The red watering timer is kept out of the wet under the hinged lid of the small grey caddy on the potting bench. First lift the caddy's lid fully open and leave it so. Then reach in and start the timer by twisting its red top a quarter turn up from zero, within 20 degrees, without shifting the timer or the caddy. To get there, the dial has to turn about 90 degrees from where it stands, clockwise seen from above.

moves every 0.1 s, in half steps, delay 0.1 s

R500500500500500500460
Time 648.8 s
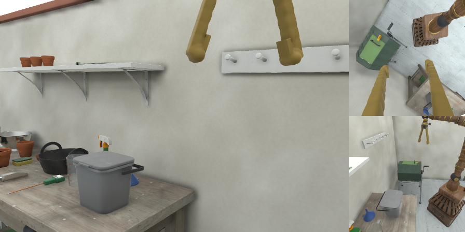C506 R529488364500600500401500483140

R494506509498496498460
R482516522495492497460
R468526535493486493500
R458534547492480489500
R449540554492476487460
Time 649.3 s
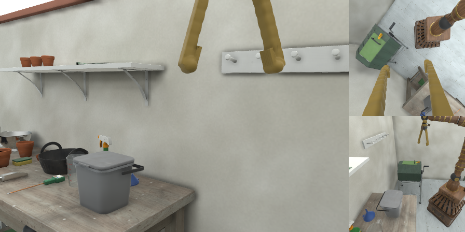C506 R523494371506600494404504473125

R446546559492474487460
R444548561492472487460
R443548564492472487460
R441548564491470485460
R439550566491468485460
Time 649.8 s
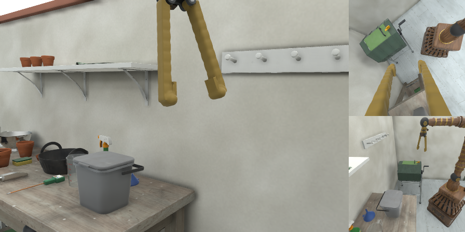C506 R508507388523597488416513448080

R439550566493468485460
R441550566493470485460
R441548564493470485460
R441550566495468485460
R441550566495468485460
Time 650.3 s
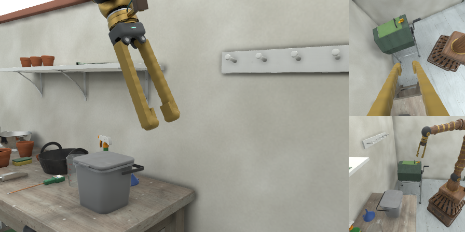C506 R493519404540591488435520427040

R441548566495468485465
R441548564495468485500
R441548564495468485500
R441548566497468484500
R439550566497468484500
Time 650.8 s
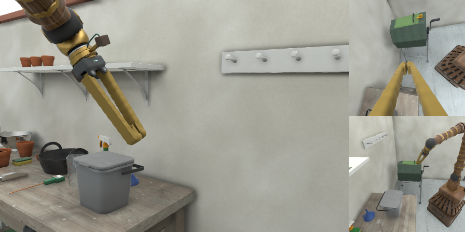C506 R476533422558582498464523410000

R439548566497468484500
R441548566497466484500
R442550568497466484500
R440550568497466486500
R438550569497466486500
